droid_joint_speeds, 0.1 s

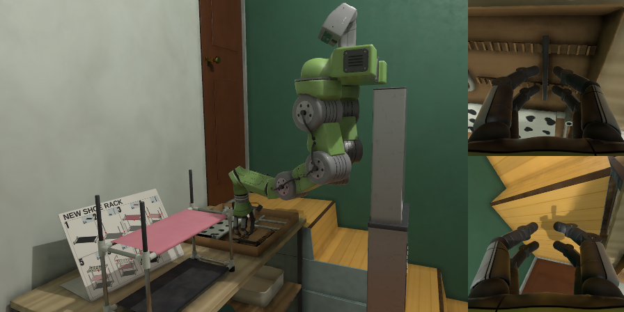R joints 62 -20 55 78 150 99 15, 313 -629 944, 24 -44 -86, 33 87 -36, 24, tips 18 -20 146, 18 20 146, -18 20 146, -18 -21 147. L joints -27 -14 64 43 42 -109 -30, 450 -31 842, 0 -14 -99, 4 99 -14, 19, tips 19 18 147, 18 -18 146, -18 -18 147, -18 18 147. Torso joints 769. Base. Camera -182 1253 1373, 46 -88 -14, -89 -46 -3

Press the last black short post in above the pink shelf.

[0.00, 0.00, 0.00, 0.00, 0.00, 0.00, 0.00, 0.81, 0.000, 0.000, 0.000, 0.000, 0.000, 0.000, 0.000, 0.000, 0.000, 0.000, 0.000, 0.000, 0.00, 0.00, 0.00, 0.00, 0.00, 0.00, 0.00, 0.84, 0.000, 0.000, 0.000, 0.000, 0.000, 0.000, 0.000, 0.000, 0.000, 0.000, 0.000, 0.000, 0.000, 0.000, 0.000, 0.00]
